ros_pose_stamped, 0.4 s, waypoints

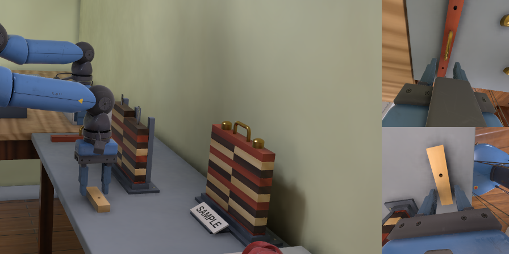R 401 -165 26, 0 0 -100, -100 -3 0, 44. L 469 373 73, 0 0 -100, 1 -100 0, 44. Base. Camera 85 -1489 520, 38 90 -23, 93 -37 9
right_pose: {position: {x: 0.4010, y: -0.1645, z: 0.0260}, orientation: {x: 0.718, y: -0.696, z: 0.000, w: 0.003}}
right_gripper: {position: 0.0443}
left_pose: {position: {x: 0.4693, y: 0.3729, z: 0.0734}, orientation: {x: 1.000, y: 0.004, z: 0.000, w: 0.001}}
left_gripper: {position: 0.0441}
base: {forward: 0.0000, left: 0.0000, turn_left: 0.000}

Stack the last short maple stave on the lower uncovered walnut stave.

right_pose: {position: {x: 0.4011, y: -0.1649, z: 0.0199}, orientation: {x: 0.718, y: -0.696, z: 0.001, w: 0.002}}
left_pose: {position: {x: 0.4692, y: 0.3729, z: 0.0735}, orientation: {x: 1.000, y: 0.004, z: 0.000, w: 0.001}}
base: {forward: -0.0001, left: 0.0001, turn_left: 0.000}
